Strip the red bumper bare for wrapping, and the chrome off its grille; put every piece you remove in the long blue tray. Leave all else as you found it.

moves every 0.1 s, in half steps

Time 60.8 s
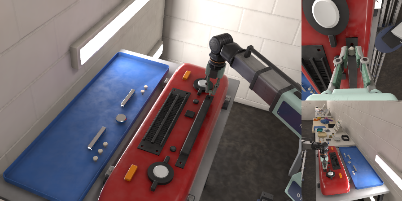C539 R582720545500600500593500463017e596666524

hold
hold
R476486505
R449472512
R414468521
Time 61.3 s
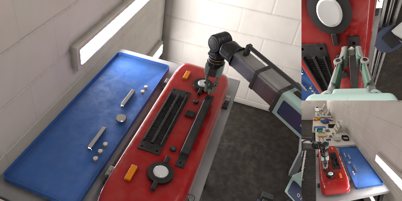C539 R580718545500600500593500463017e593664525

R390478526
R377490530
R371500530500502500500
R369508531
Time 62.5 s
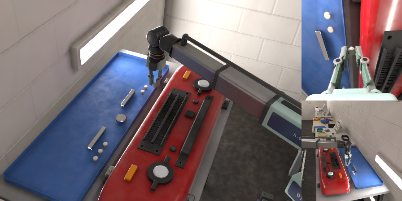C539 R520726559501600500593499462017e537670542

R408586522
R434588516
R457582509
R478564505
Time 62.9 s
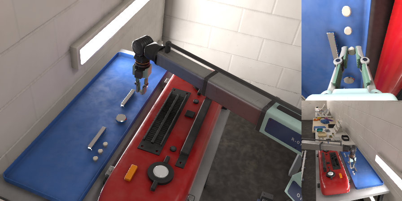C539 R507740562501600500593499462017e525682545

R492546501
R498526500
R500514500500500500513
hold
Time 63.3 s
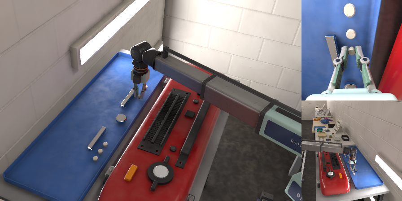C539 R506746562500600500593500462017e524688546

hold
hold
hold
hold
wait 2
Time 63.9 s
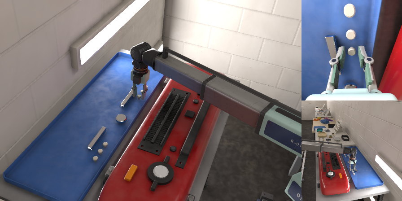C539 R506746563500600500593500462031e524688546

R502470500
R505438495
R521406475
R542396452500500500513
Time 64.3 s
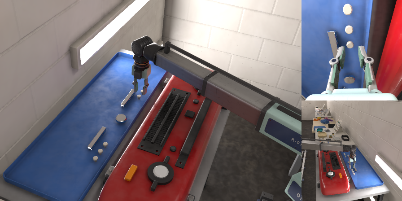C539 R508736561500600500593500462031e525681545

R565406427
R582424411
R590444400
R593456393
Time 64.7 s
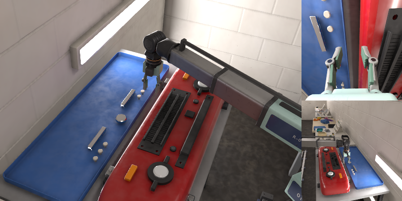C539 R520724547500600500593500462044e537669532

R597466391
R597474391
R599480389
R599486389
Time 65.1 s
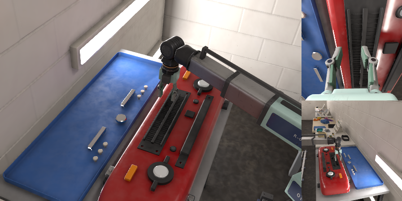C539 R536719529500600500593500462044e553665514

R599490389
R601492389
R601498389
R597502391
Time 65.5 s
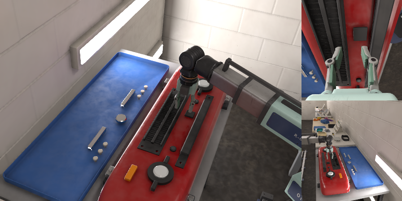C539 R553718510500600500593500462044e569664496

R585510405
R567514425
R542512452
hold
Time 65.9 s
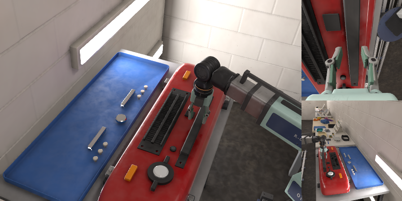C539 R563720499500600500593500462044e582666483

hold
hold
hold
R500522500
R500540500
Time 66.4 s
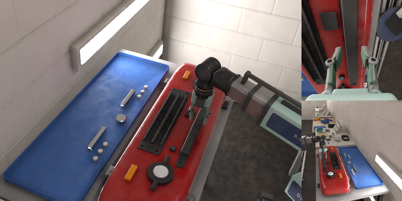C539 R564721498500600500593500462044e583667482

R500548500
R500538500
hold
R500510500
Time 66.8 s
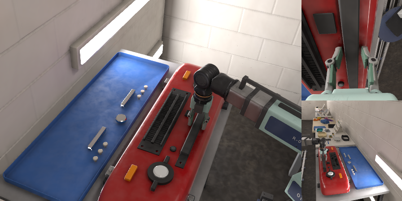C539 R564727498500600500593500462044e583672482

hold
R500500500500500500473
hold
hold
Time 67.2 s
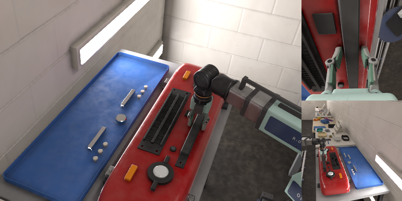C539 R564728498500600500593500462043e583673482

hold
hold
hold
R500498500
R500492500
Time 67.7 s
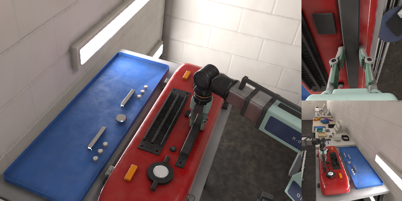C539 R564728498500600500593500462031e583673482

R500482500
R500470500
R500462500
R500470500
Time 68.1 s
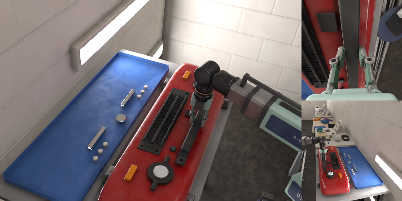C539 R564723498500600500593500462031e583669482

hold
hold
R500498500
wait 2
R479480509
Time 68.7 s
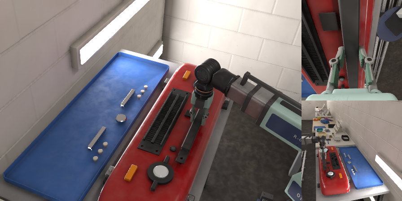C539 R564721498500600500593500462031e583668482

R452464518
R415460531
R388470542
R371484548
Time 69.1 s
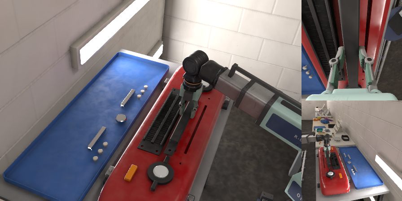C539 R550716503501600500593499462031e572663487

R363496549
R363506549
R365512549
R365516549
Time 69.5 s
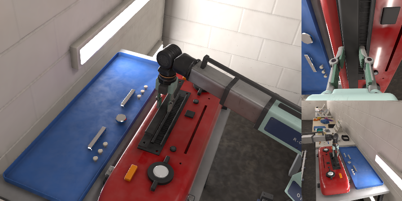C539 R528717511501600500593499462031e550663496

R365522549
R365526549
R365530549
R367534549
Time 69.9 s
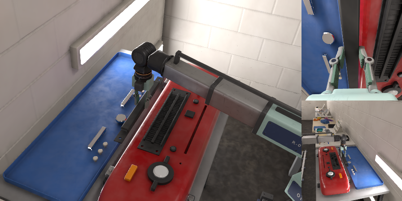C539 R506721519501600500593499462031e529666505

R369538549
R371544548
R373552546
R378564544
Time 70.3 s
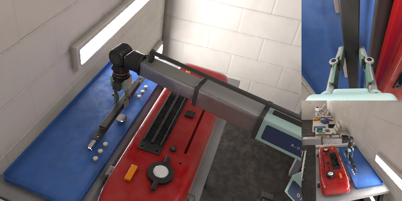C539 R485729527501600500593499462031e508672513

R388572540
R413578531
R440576524
R467562512
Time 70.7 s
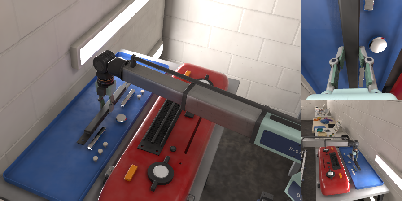C539 R471742532501600500593499462031e493683519

R487544506
R496526500
R500514500500500502513
hold
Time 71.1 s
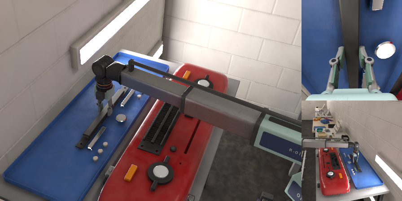C539 R470746533500600500593500462031e491688520

R500502500
hold
hold
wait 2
R504474500
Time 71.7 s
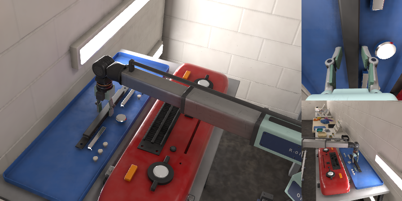C539 R470746533500600500593500462044e491689520

R512448497
R542432485
R575432472500500500480
R602440463
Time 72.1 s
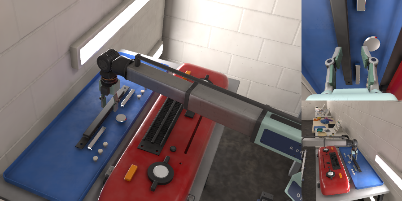C539 R475738531500600500593500462044e496681518

R614446459
R618452459
R620456459
R620460459
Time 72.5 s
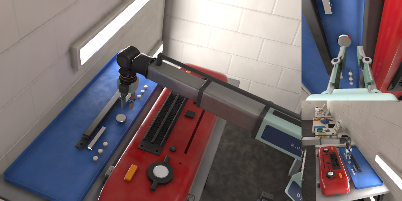C539 R496728524499600500593501462024e515673511

R620460457
R620462457
R622466456
R622472456
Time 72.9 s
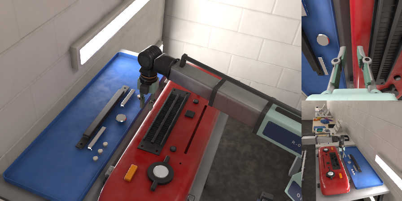C539 R516722517499600500593501462024e534668503

R620476457
R606490462
R583502471
R550508484
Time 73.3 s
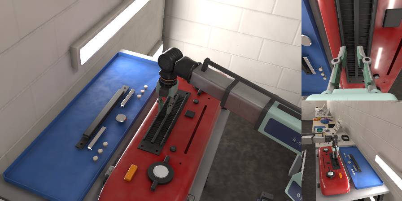C539 R533721511499600500593501462024e552666496

R525506491
hold
hold
hold
hold
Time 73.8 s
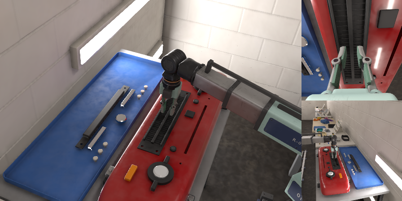C539 R535721510500600500593500462024e555667495

R498518500
R498532500
R498540500
R500534500
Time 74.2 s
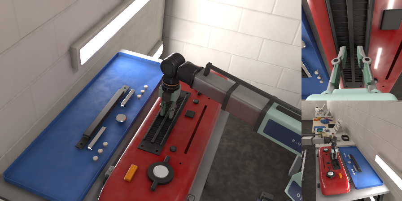C539 R534725510500600500593500462024e554670495

hold
hold
R500504500
R500502500500500500476
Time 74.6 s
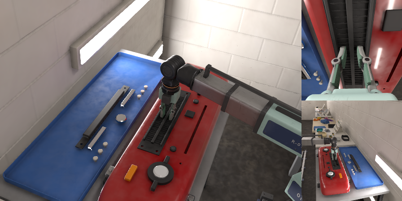C539 R534727510500600500593500462024e555672495

hold
hold
hold
R500498500
R500490500
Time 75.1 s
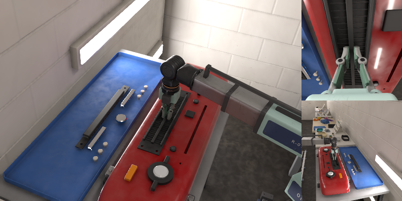C539 R534728510500600500593500462010e555672495

R500480500
R500464500
R500456500
R500462500
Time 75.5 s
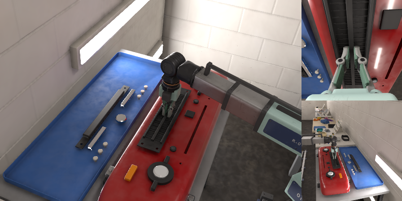C539 R534723510500600500593500462009e555669495

hold
hold
hold
hold
R471496510
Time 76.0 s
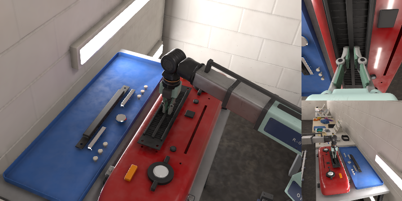C539 R534721510500600500593500462009e555666495

R438494522
R402494537
R382496543
R373498548
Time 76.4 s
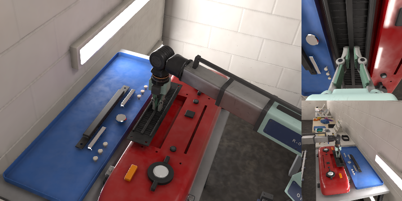C539 R522720514500600500593500462009e542666500

R369500549
R369504547
R369506547
R369510547
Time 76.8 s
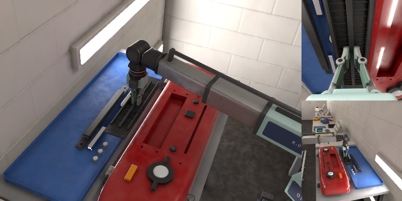C539 R501721522500600500593500462009e521666509

R369512549
R369518547
R371522547
R373532546
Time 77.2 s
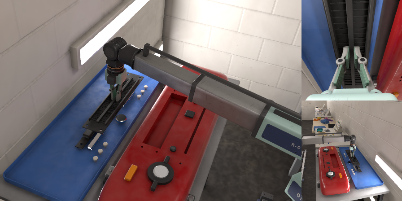C539 R479723530500600500593500462009e500668517

R377542546
R384560543
R396572537
R423580528
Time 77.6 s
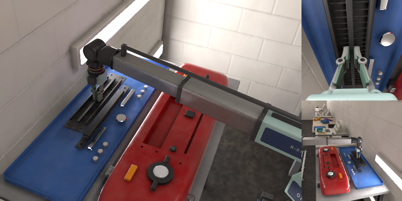C539 R462730536500600500593500462009e481676525

R450580518
R477564509
R490546503
R498524500
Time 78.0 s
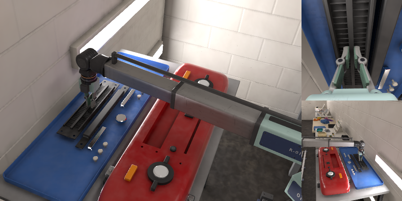C539 R453743540500600500593500462009e475686527

R500512498500500500514
hold
R500502500
hold
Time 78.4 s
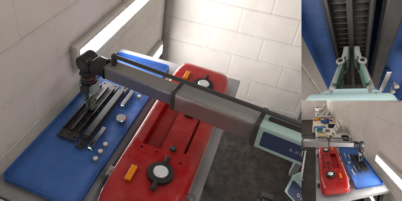C539 R453745539500600500593500462009e475688527

hold
hold
hold
hold
R506474499
